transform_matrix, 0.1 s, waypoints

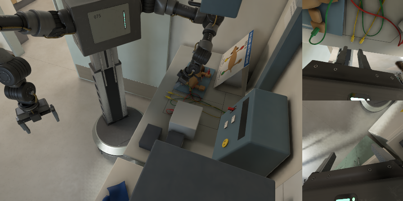R 420 -474 1129, 0 0 -100, 0 100 0, 110. L 364 297 936, -37 -26 -89, 55 -83 2, 32. Base. Camera 1101 -346 1873, -56 35 -75, 52 86 1
right matrix: -1.000 0.000 -0.001 0.420 0.000 1.000 0.000 -0.474 0.001 0.000 -1.000 1.129; gripper: 0.110
left matrix: 0.750 0.550 -0.367 0.364 0.485 -0.835 -0.261 0.297 -0.451 0.018 -0.893 0.936; gripper: 0.032
base: 0.000 0.000 0.000

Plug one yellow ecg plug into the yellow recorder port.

right matrix: -1.000 0.000 0.000 0.420 0.000 1.000 0.000 -0.474 0.000 0.000 -1.000 1.129
left matrix: 0.849 0.461 -0.258 0.361 0.439 -0.888 -0.139 0.245 -0.293 0.005 -0.956 0.910
base: 0.001 0.000 0.000
